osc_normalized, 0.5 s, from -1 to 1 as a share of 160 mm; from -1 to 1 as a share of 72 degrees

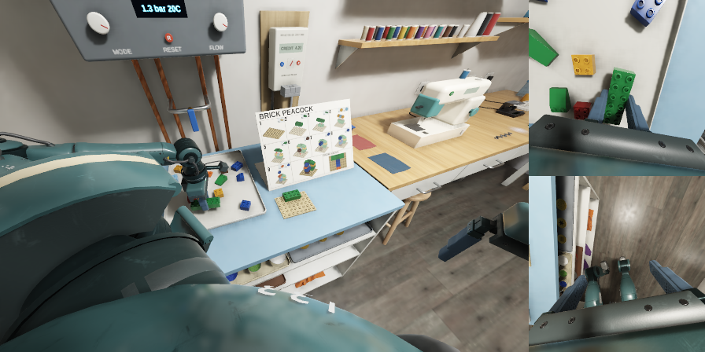R 394 -135 1008, 0 0 -100, 0 -100 0, 110. L 237 471 826, 1 0 -100, -61 -79 -1, 31. Base. Head 43 42. Camera 90 57 1299, 54 51 -67, 68 -73 0

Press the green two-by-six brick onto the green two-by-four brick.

[0.000, 0.000, 0.000, 0.000, 0.000, 0.000, -1.00, 0.534, -0.393, 0.137, 0.001, 0.002, 0.041, 1.00, 0.000, 0.000, 0.000, 0.000, 0.000]
